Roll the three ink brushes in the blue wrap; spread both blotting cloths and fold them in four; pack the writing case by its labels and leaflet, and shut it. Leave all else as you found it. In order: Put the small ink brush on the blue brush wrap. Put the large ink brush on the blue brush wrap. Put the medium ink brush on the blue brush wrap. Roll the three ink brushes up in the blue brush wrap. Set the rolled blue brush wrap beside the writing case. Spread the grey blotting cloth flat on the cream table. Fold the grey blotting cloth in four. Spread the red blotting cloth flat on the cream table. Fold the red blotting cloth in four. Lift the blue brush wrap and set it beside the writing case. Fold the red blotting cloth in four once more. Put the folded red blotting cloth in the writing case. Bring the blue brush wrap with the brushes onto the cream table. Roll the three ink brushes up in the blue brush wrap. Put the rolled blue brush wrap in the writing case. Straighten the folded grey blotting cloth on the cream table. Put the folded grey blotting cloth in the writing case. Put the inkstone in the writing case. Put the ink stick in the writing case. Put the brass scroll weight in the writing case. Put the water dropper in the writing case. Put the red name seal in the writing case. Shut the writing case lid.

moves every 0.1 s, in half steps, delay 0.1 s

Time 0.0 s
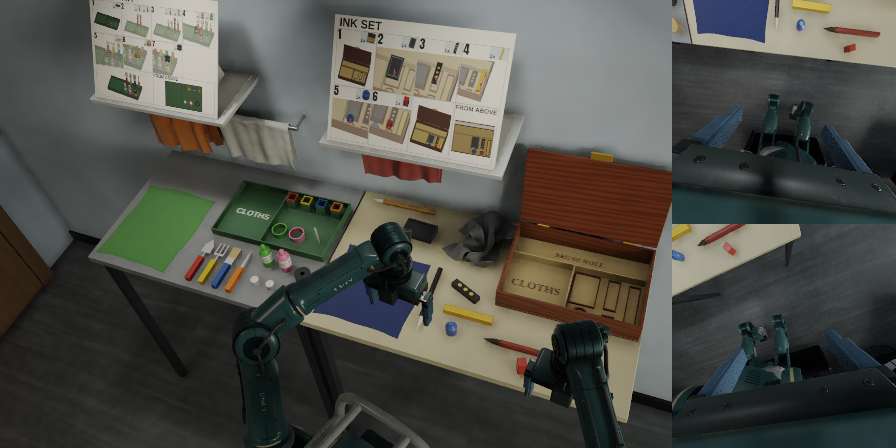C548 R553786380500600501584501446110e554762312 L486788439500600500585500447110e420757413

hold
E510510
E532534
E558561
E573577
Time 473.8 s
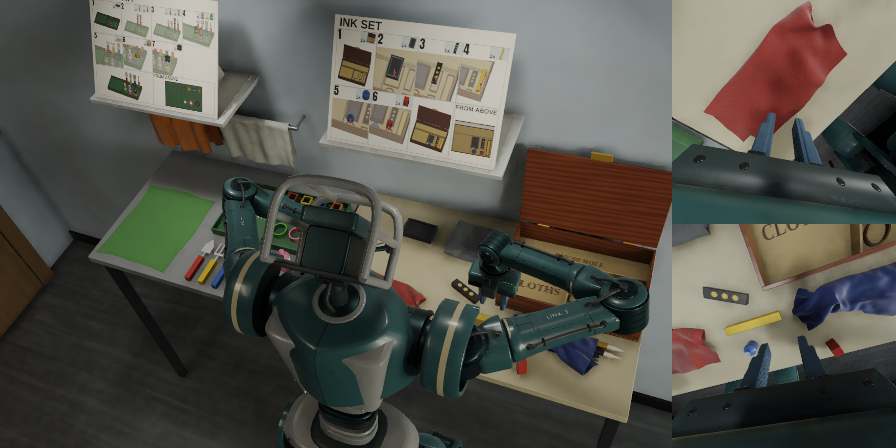C548 R539849478501600501591500458039e589777425 L462860506501600502495502400025e392789533

R456504513500460500500 L473502508500516500500
R456506513500460500500 L473502508502516499500
R454506514500462500500 L473504508502516499500
R454506514502462499500 L473504508503514501500
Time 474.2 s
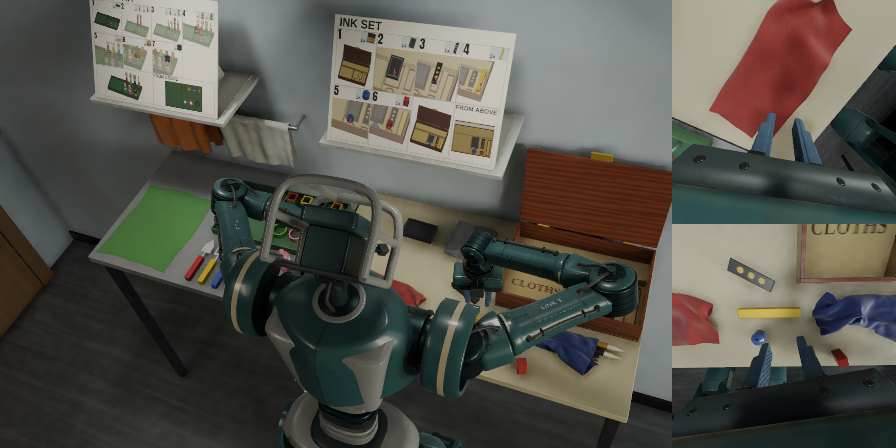C548 R530850481501600501599499486036e586777436 L456861508502600503483503401025e386787532

R455506511502462499496 L473504508501514502500
R454508509500462500500e480498547 L474504506500514500500
R455508511500462500500e478494547 L477504507500514500500
R457508510499462498500 L479504506502512499500
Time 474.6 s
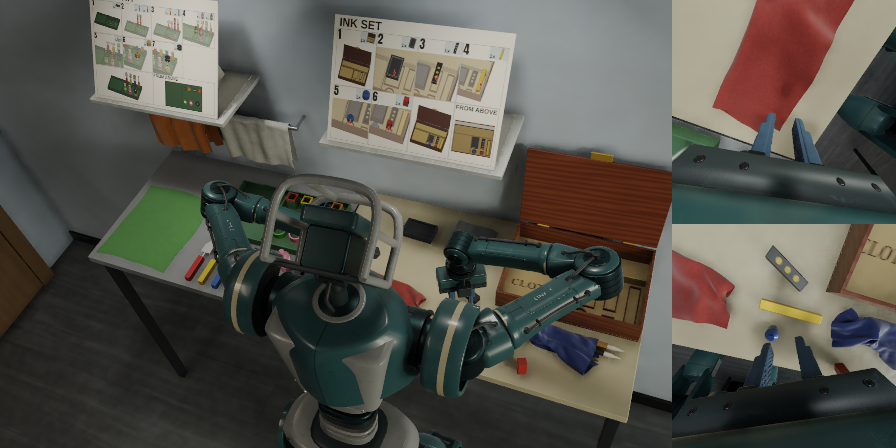C548 R519852484501600502599499517032e581776446 L450862510502600503472503404025e380787530

R457508510501464497500 L481504505502512499500
R459510510502466499500 L480506504501512502500
R461508509500468500497 L481504505501510502500
R462510508500468500500 L485504506502508499500
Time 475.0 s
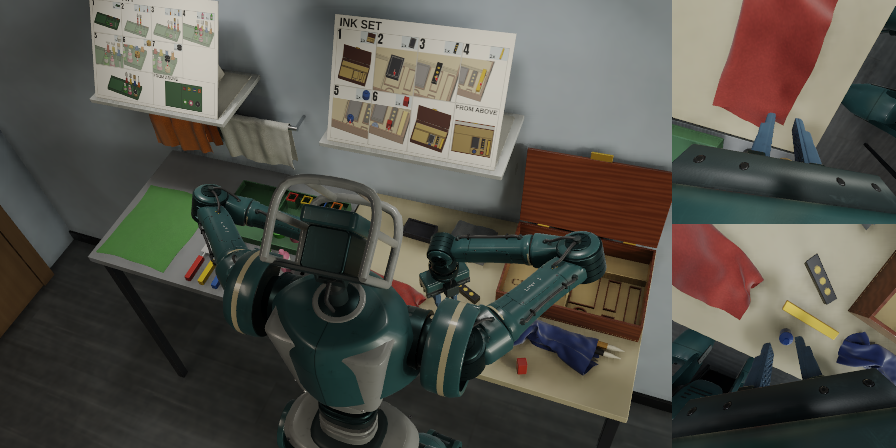C548 R511854486501600503592498538030e576777455 L447863511501600504465504407025e375786528

R464510508500468500500 L487506505502508499500
R466510507502470499500 L488506503500508500500
R468510506502474499500 L492506501500506500500
R469514503500474500500 L494508500500504500500
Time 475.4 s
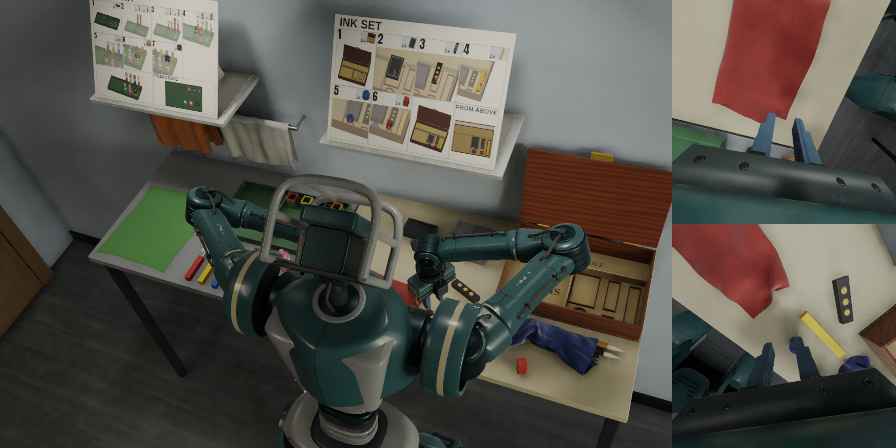C548 R504856487501600503582497558029e570779462 L444864512502600504459505409025e373786526

R472518505499474498500 L494510502500504500500
R474524504501474497500 L494512502
R473528502502476499500 L496516501501504502500
R472532500500476500500e473514525 L496518501
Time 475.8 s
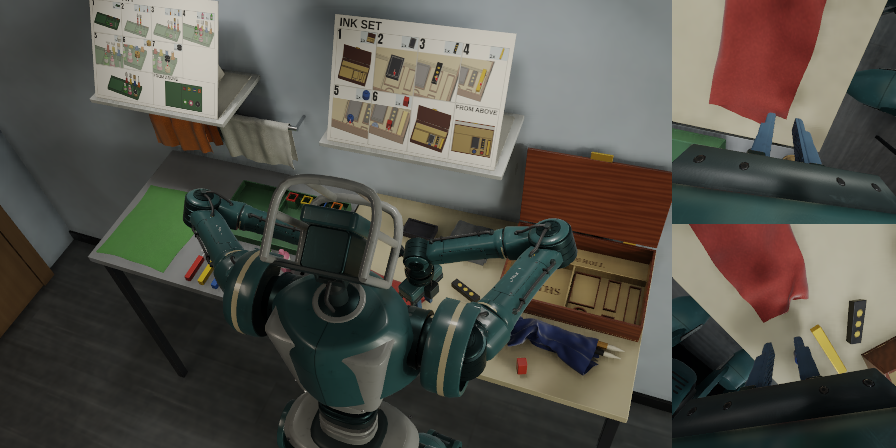C548 R498860488502600504569496572029e565782467 L443866512502600504457505410025e372788526

R473534502500476500500 L498518501500502500500
R475536503501476497500 L496520501500502500500
R477534501502480499497 L496520501
R478532500500482500500 L498518501500502500500
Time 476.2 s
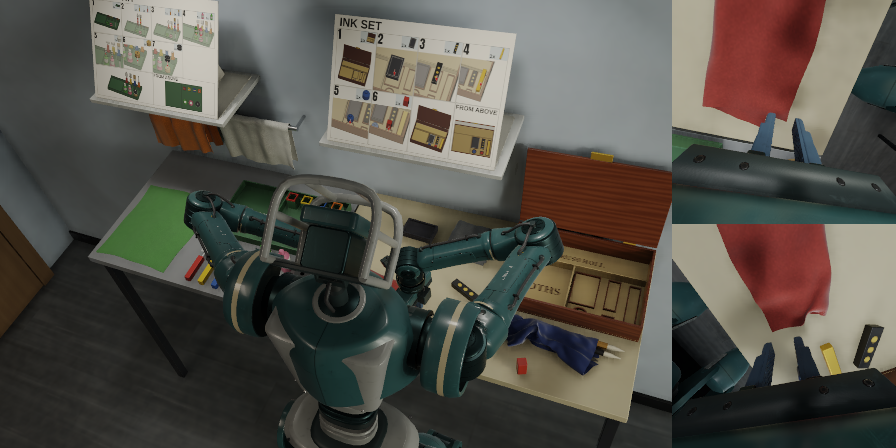C548 R492867489502600504556495583028e559785472 L442870512501600504455504411025e372789526

R483528500500484500500 L498516501500502500500
R486522501500488500500 L498512501
R489516500500490500500 L498508501
L500504500
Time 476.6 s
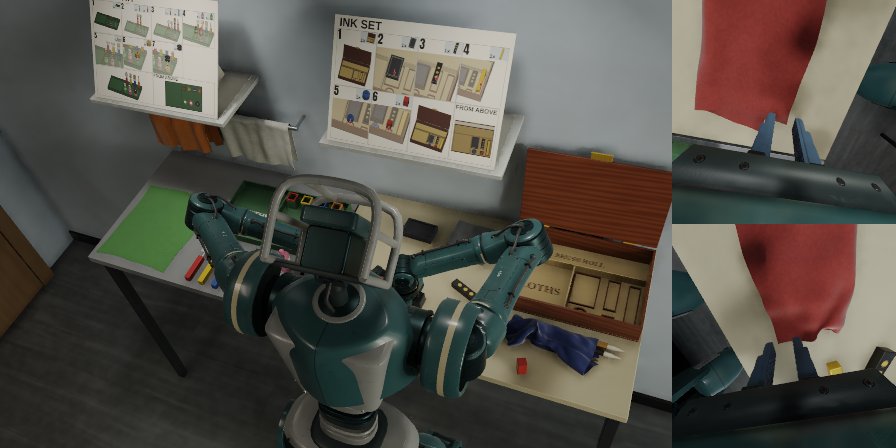C548 R489873489502600504547495588026e556788474 L442873512501600504454504411025e372791526

Le501496502
R500500500
hold
R500502500 L500502500
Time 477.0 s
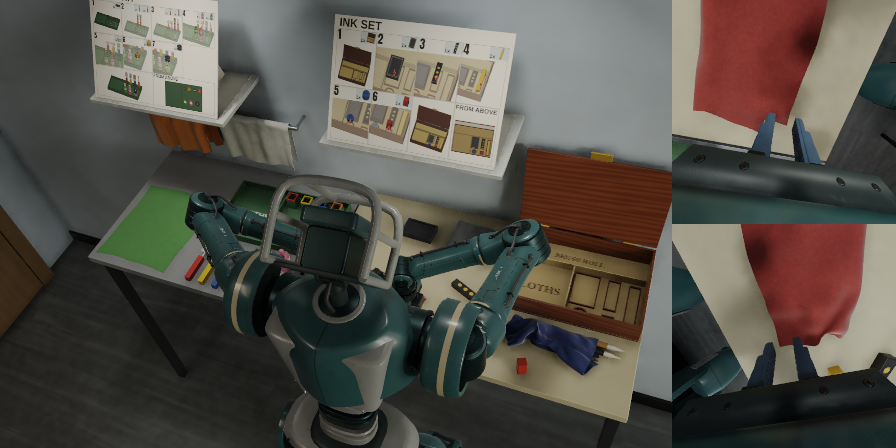C548 R488873489502600505546495589026e556789474 L442873512502600504454504411025e373790526

R498508501 L501506502
R498514501 L501514502
R497518503 L500518504
R497520503 L500520504498498501500
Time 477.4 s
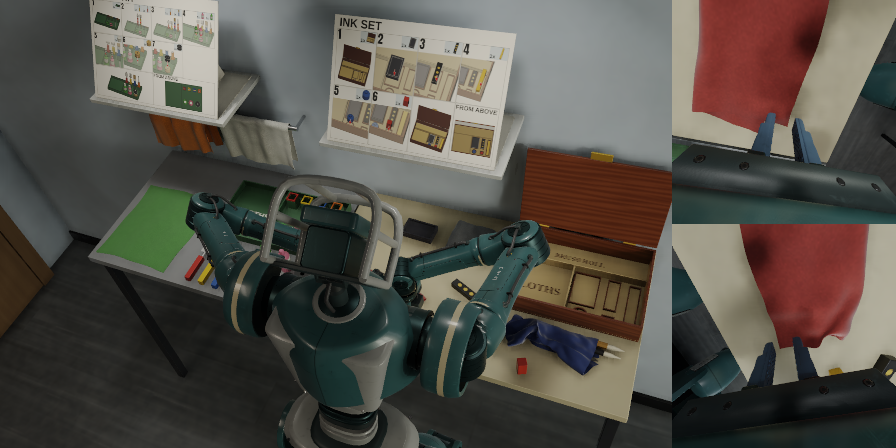C548 R488876489502600505546495589026e555790474 L442876513501600504454504411025e373791526

R499518503 L501518504
R498514501 L501514502
R498508501 L501508502
hold
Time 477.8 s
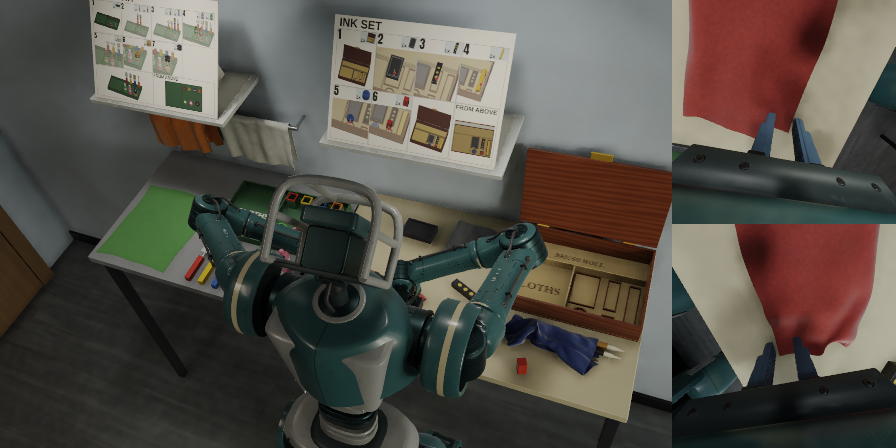C548 R488878489502600505546495589026e554792475 L442878513501600503455504411025e374793526

R500502500498500501500 L498504501500498500500
hold
hold
R501502502500500500495 L499504503500500500495
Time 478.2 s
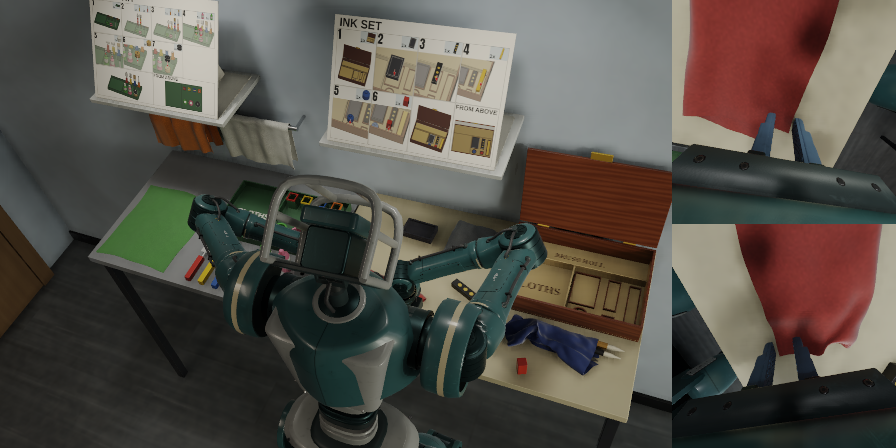C548 R488878489502600504546496589026e554792475 L442878513502600504456504410025e374793526

R501502504500500500490 L501502504500500500490
R502502506 L502502506
R504502505500500500493 L501502504498500501494
R505502507 L500502506
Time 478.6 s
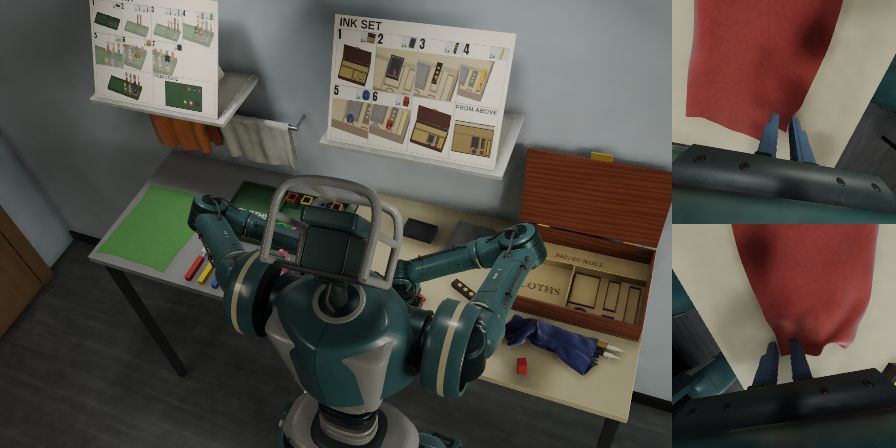C548 R488878490502600504546496589013e555792475 L442878514502600504456504410012e374793526

R505502507500500500494 L502502506500500500495
R504502505500500500494 L502502506500500500495
R504504505 L502504506500500500495
R504506505
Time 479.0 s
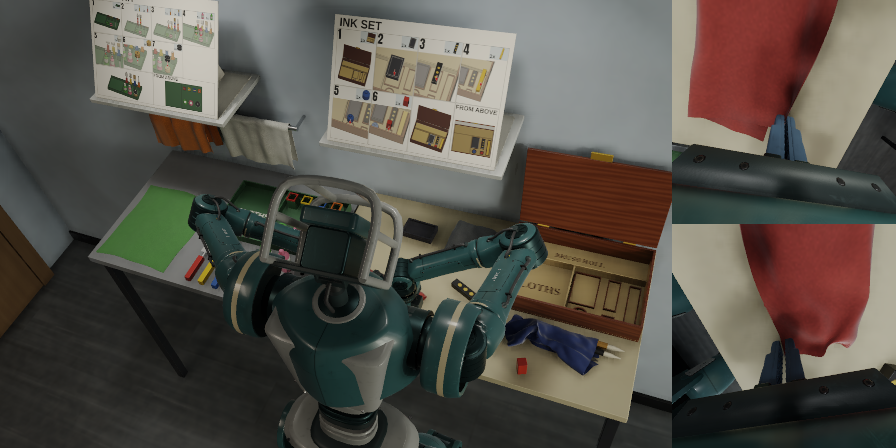C548 R488878491501600504545495589006e555792475 L442878515502600503455504411002e374793526

R504506505 L502502506
R503506503500502500490
hold
R504506499497500499500
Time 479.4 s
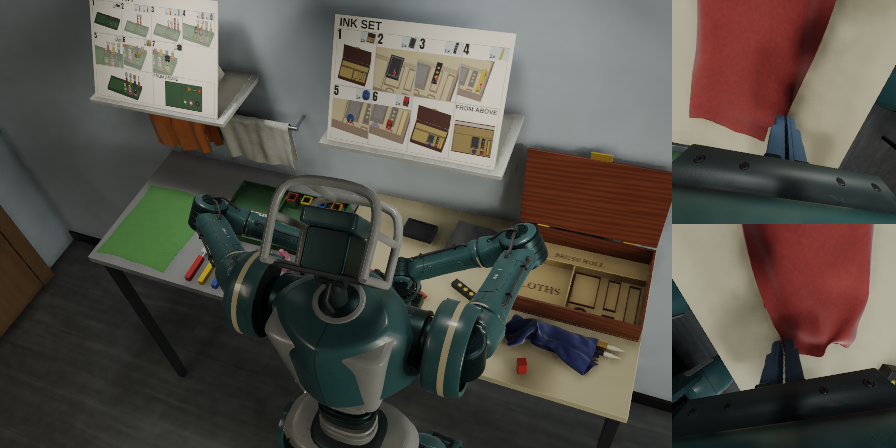C548 R488878492501600505546495589002e555792474 L443878515502600504455504411002e374793526

hold
hold
R504490505 L500490506
R506476510501500502500e507478497 L502474510497500499500
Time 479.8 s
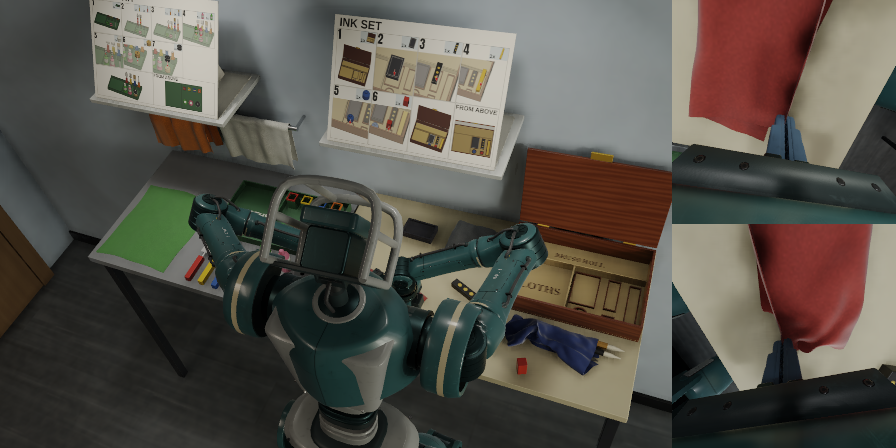C548 R488878492501600504546496589002e555792475 L443878515502600504455504411002e374792526

R508462516501498504500e515466494 L505460513497498497500
R509454518501498504500 L505454513497498497500
R508448520500498504500 L505450513499498496500
R509446522500500506500 L506446515498500494500e489472494
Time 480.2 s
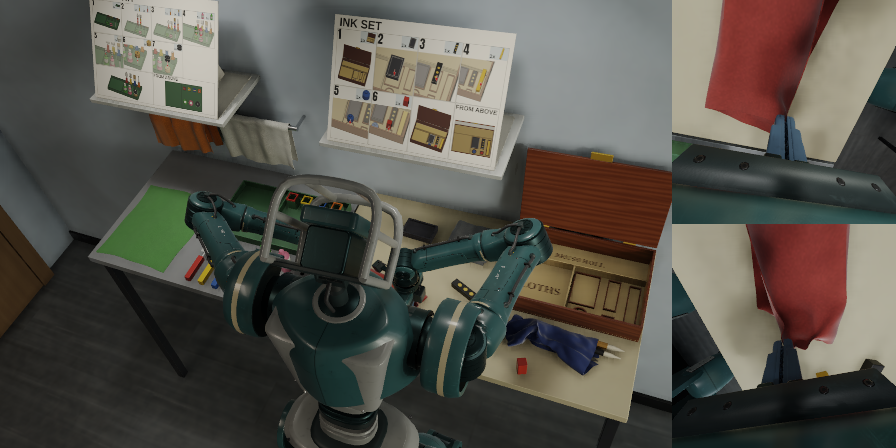C548 R490870495499600505545496589002e558785473 L444870518504600502456503410002e371788525

R508446520502500506500 L508446514496500495500e485468495
R507448519502498506500 L506448515496498495500
R507448519502496506500 L506448515498498494500
R509450518503498507500 L505450513497498493500
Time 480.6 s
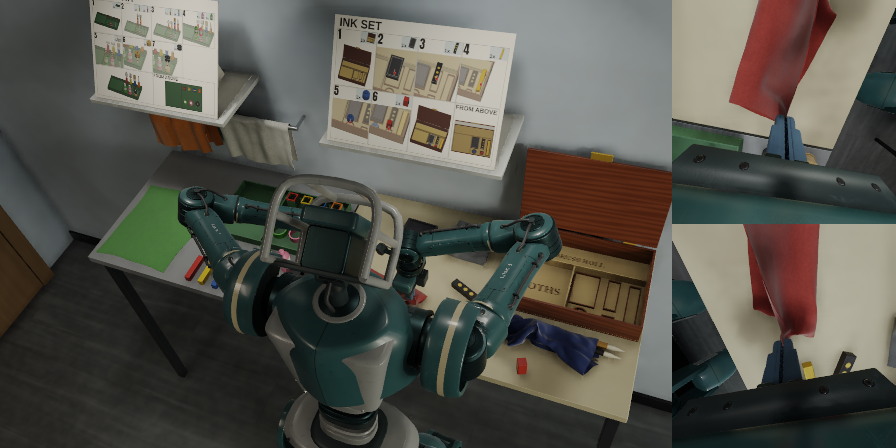C548 R492859499495600506545497590002e562779470 L445859521508600500458503409002e368782524

R508448516505498507500 L505448513497500493500
R507448517506498509500 L506448515494500491500
R507448517506496509500 L506448515494498491500
R506450515504496509500 L504450511496498491500
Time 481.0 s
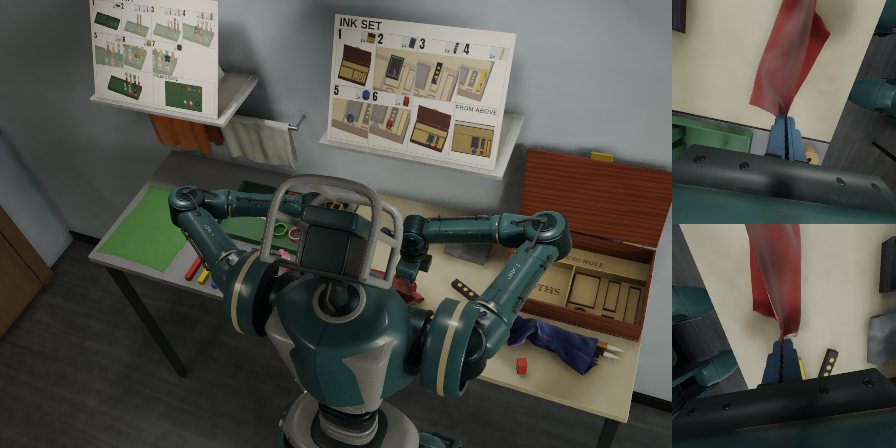C548 R493848503489599509543497590002e566775466 L446848524513599497458503409002e364779521

R506452510504498509500 L503450507496498491500
R503452507504500509500e512480482 L502452506496500491500
R500454500504500509500e511480483 L500454500494500491500
R497454493505500507500e512482482 L497454493494500491500
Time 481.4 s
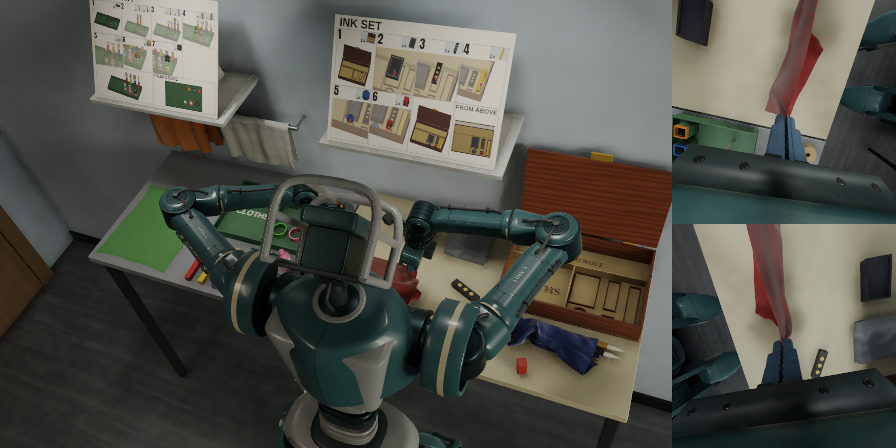C548 R494837505482598512542497591002e570771462 L447837526520598494459503409002e361777519

R494452485505498507500e515480479 L492452486496500491500
R493452481504500509500 L491452482496500491500
R489454478504500509500 L489454478497500493500
R489456477503500507500 L491456476495500493500
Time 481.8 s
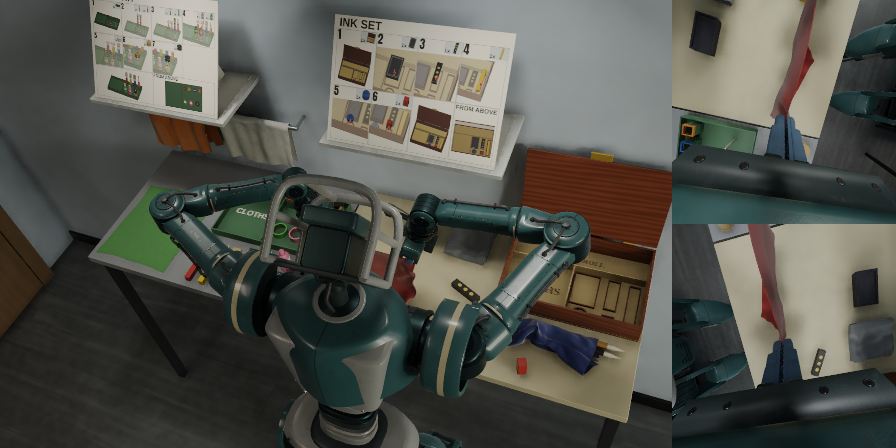C548 R493827502476596515542497591002e572767457 L445827523527596492460503409002e356776514

R491460476503500507500 L491460476495500493500
R491464478503500507500 L489466478495500493500
R493472481 L491474482498500494500
R493482488501500504500 L493480488499500496500
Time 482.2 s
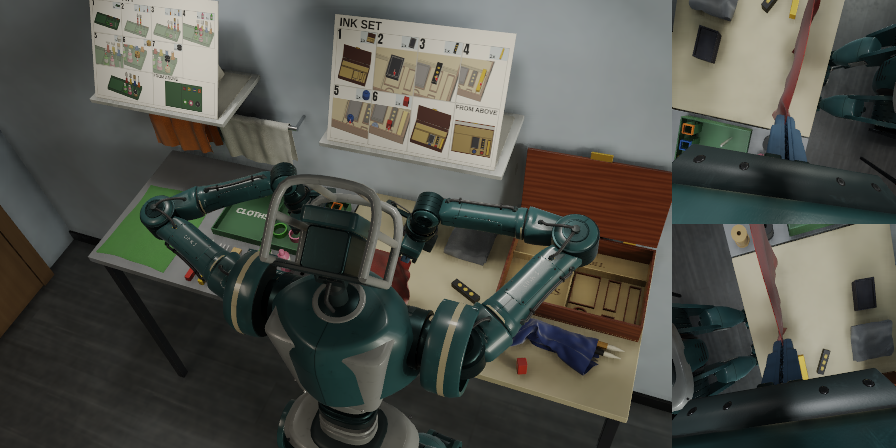C548 R491819497471594517543496590002e574765454 L443819518531594489460503409002e352776511

R497490493
R499496498 L499496498
hold
hold
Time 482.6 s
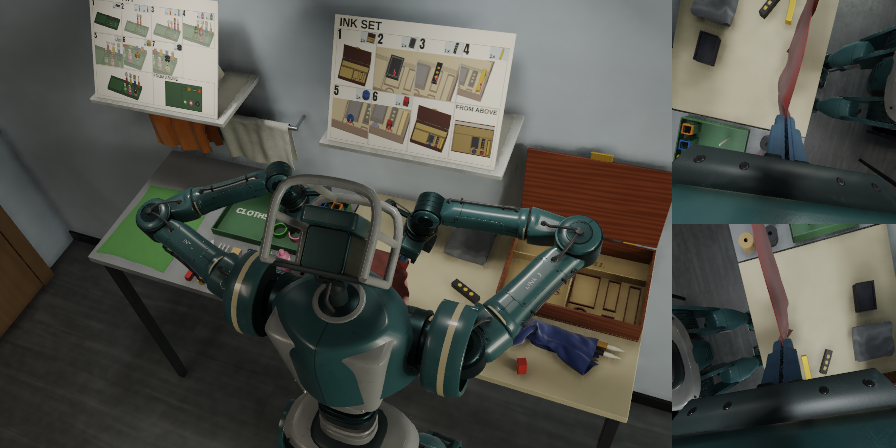C548 R490817496470594518543497590002e575765453 L443817517532594489460503409002e352776510

hold
hold
hold
hold
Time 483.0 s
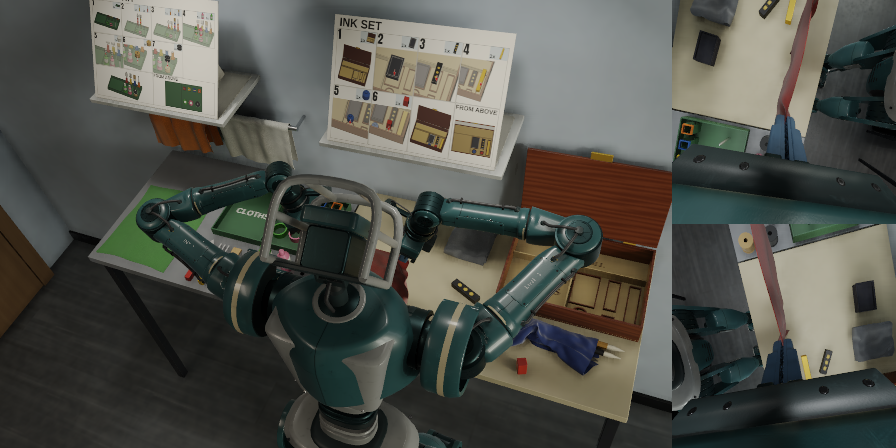C548 R490817496470594518543497590002e575765453 L443817517532594489460503409002e352775510

hold
hold
hold
hold
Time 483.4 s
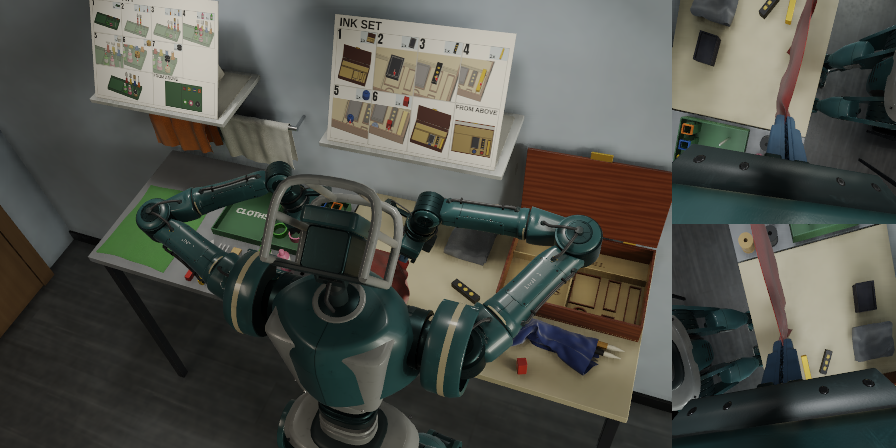C548 R490817496470594518543497590002e575765453 L443817517532594489460503409002e352776510

hold
hold
hold
hold
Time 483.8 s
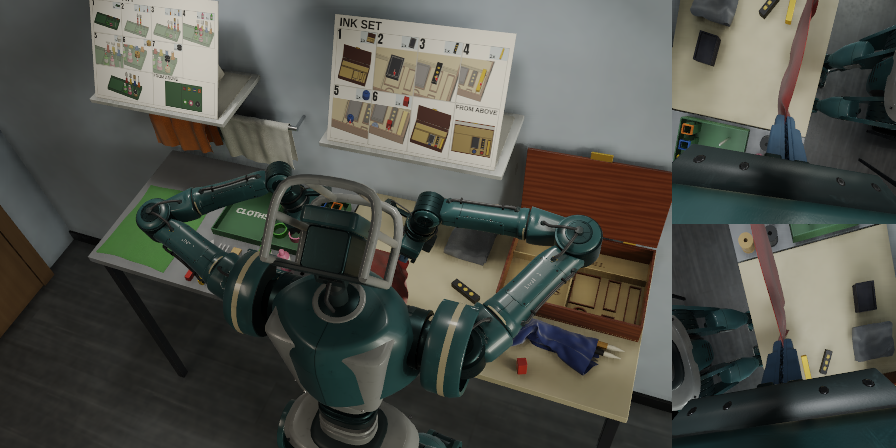C548 R490817496470594518543497590002e575765453 L443817517532594489460503409002e352776510

hold
hold
hold
hold
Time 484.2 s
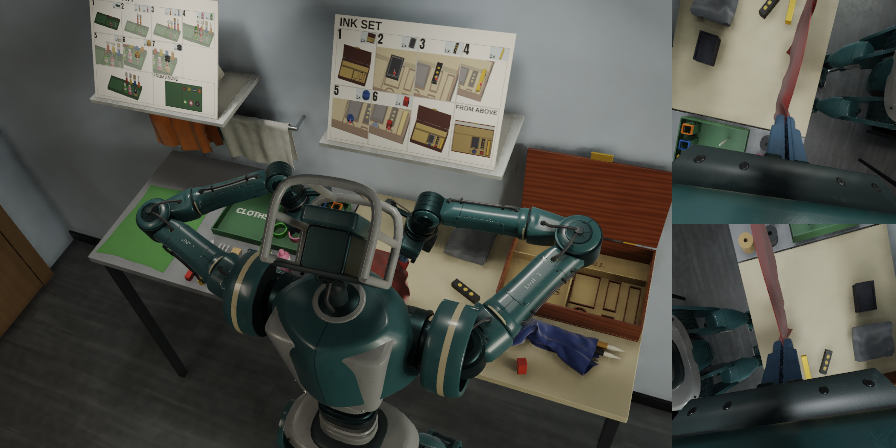C548 R490817496470594518543497590002e575765453 L443817517532594489460503409002e352776510

hold
hold
hold
hold
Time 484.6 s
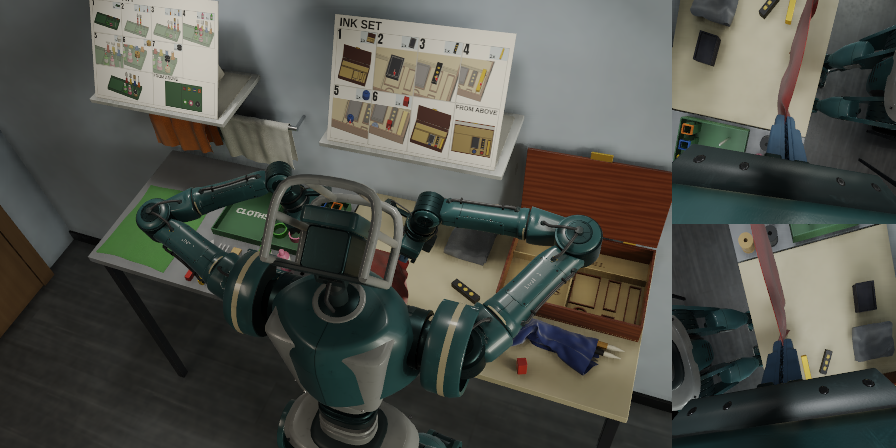C548 R490817496470594518543497590002e575765453 L443817517532594489460503409002e352776510

hold
hold
hold
hold
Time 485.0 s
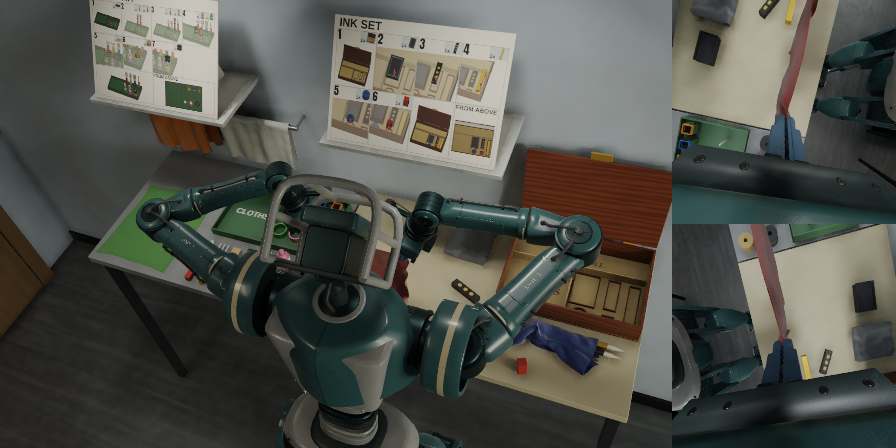C548 R490817496470594518543497590002e575765453 L443817517532594489460503409002e352776510

hold
hold
hold
hold
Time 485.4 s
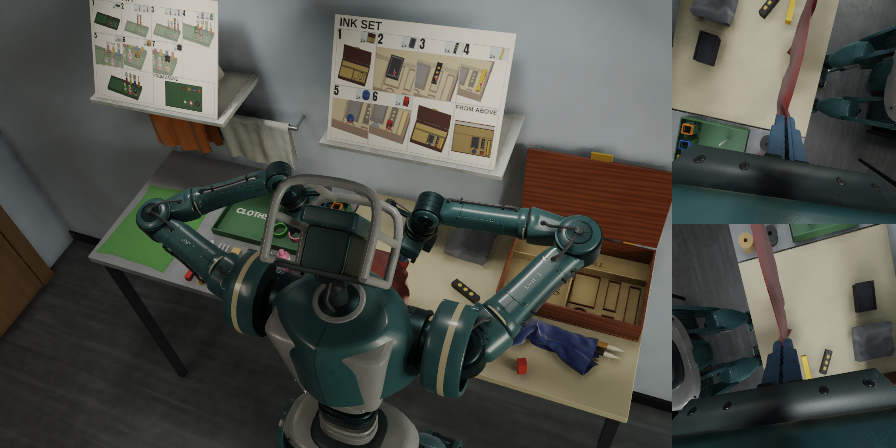C548 R490817496470594518543497590002e575765453 L443817517532594489460503409002e352776510

hold
hold
hold
R503506501499500498500 L501506502
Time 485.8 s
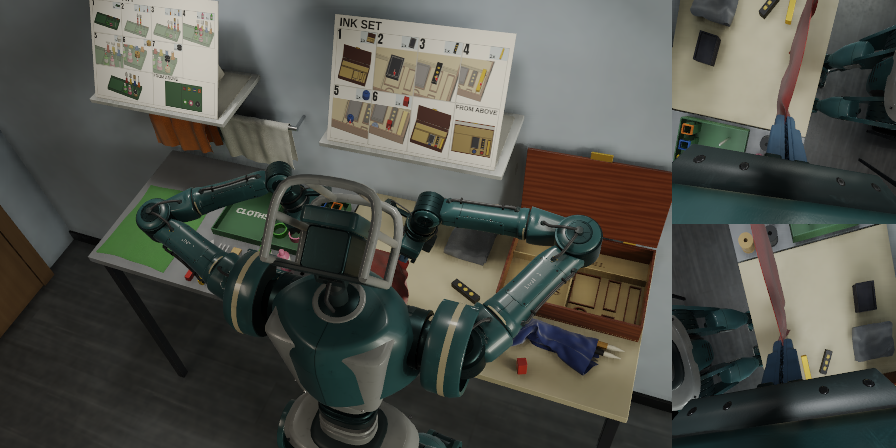C548 R490817496470594518543497590002e575765453 L443817517532594489460503409002e352776510

R504512505 L502512506501500502500
R503516507499500498500 L503516507
R504518509499500496500 L504518509501500504500
R504520511 L504520511501500504500
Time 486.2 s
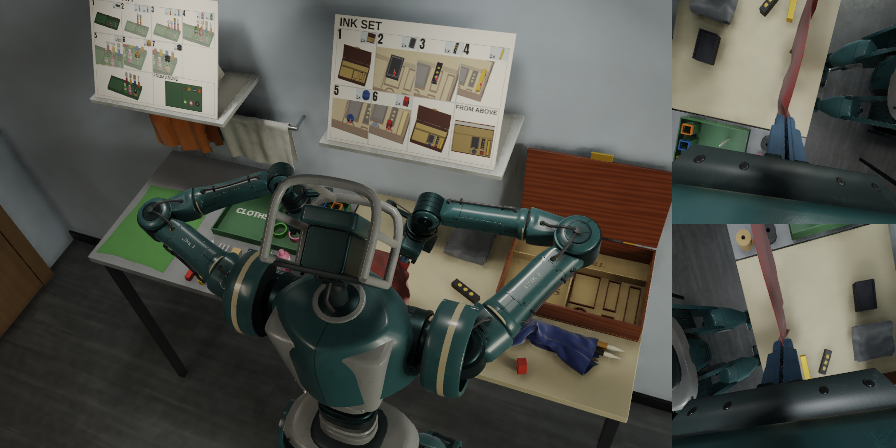C548 R491820497471594517543497590002e574766455 L443820518531594489460503409002e353776511

R505520513499500496500 L505518513501500504500e513492510
R508518516497500497500 L508518516501500504500
R510518520498500494500 L511516522504500505500
R513518527498500494500 L513518527504500505500
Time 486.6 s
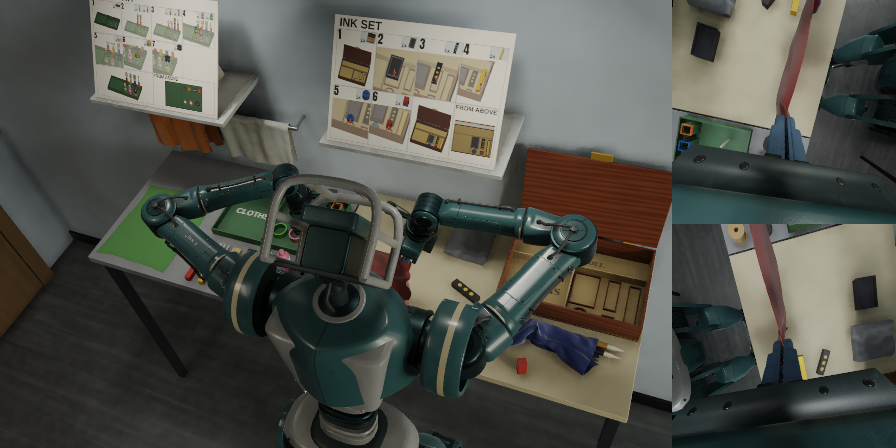C548 R492824500474595515542497590002e573768457 L445824521528595490459502409002e356775514

R514518531498500494500e488500513 L512518532502500506500
R515518533497500493500 L512520532502500506500
R515520533497500493500 L515520533503500507500
R515524533497500493500 L515524533505500507500
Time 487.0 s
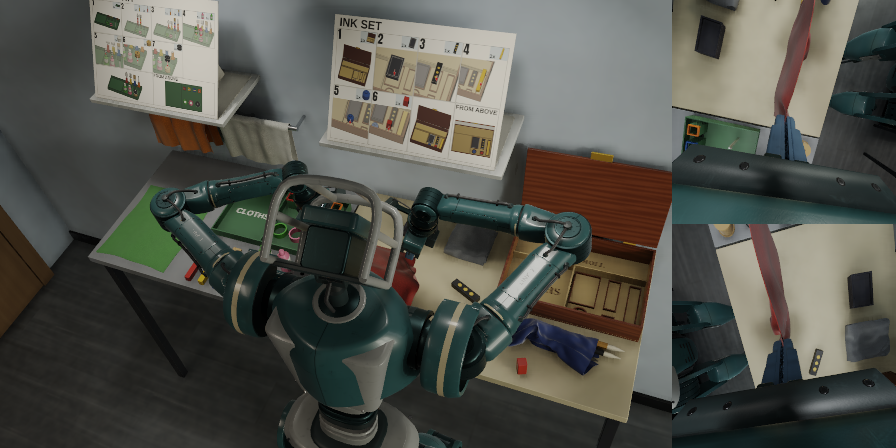C548 R495828506478597514542497591002e571768460 L447828527524597492459502409002e361775518

R515528533498500494500 L515528533505500507500
R515532533497500493500 L515532533505500507500
R515534533497500493500 L516532535503500507500
R516534535497500493500 L515534533503500507500
